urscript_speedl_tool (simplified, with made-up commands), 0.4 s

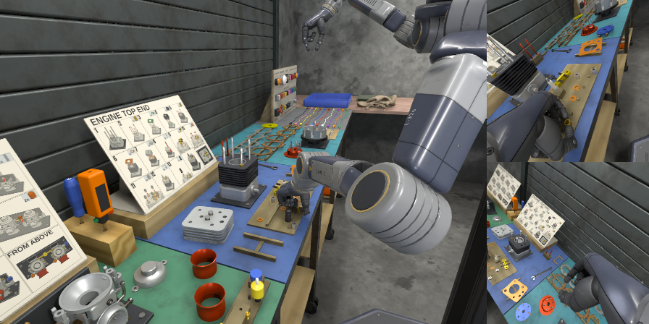R 273 -9 1166, -1 98 -18, -100 0 7, 7, tips 15 31 124, 15 63 126, 7 44 74, -10 40 66, -21 39 60. L 152 455 720, 16 99 7, 43 0 -90, 6, tips 18 -32 106, 18 -63 108, 6 -43 74, -10 -40 66, -21 -39 60. Base. Camera 457, -1 37 93, 100 4 0

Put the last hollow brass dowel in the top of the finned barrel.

right: speedl(in_tool([0.000, 0.000, 0.000, 0.00, 0.00, 0.00]), a=5)
right: rq_move(235)
right: set_thumb([0.000, 0.000, 0.000])
right: set_index([0.000, 0.000, 0.000])
right: set_middle([0.000, 0.000, 0.000])
right: set_ring([0.000, 0.000, 0.000])
right: set_little([0.000, 0.000, 0.000])
left: speedl(in_tool([0.001, 0.000, -0.002, 0.02, 0.01, -0.01]), a=5)
left: rq_move(255)
left: set_thumb([0.000, 0.000, 0.000])
left: set_index([0.003, 0.010, 0.000])
left: set_middle([0.000, 0.000, 0.000])
left: set_ring([0.000, 0.000, 0.000])
left: set_little([0.000, 0.000, 0.000])
set_base([0.000, 0.000, 0.000])
